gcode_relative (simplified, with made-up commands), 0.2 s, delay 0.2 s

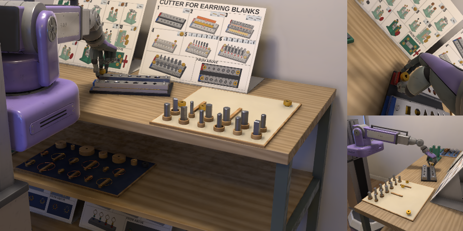R 684 208 52, 2 -1 -100, 99 17 1, 30, tips 15 25 122, 24 70 123, 6 70 123, -9 31 78, -18 32 69. Base. Camera -864 -854 626, 83 42 -37, 45 -89 1

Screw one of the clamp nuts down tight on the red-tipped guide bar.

G91 G1 X1.1 Y-0.2 Z0.0 A0.1 B-0.2 C23.4 S29.9
